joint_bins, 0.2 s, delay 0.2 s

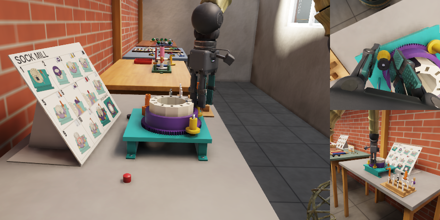R joints 149 13 27 125 -40 -38 89, 571 -79 125, 0 0 -100, 59 80 0, 33. Torso joints 545. Base. Camera 657 751 346, 3 -95 -30, -100 -4 3

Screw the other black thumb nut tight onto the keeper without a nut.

131 133 131 126 129 120 127 76 128 128 128 128
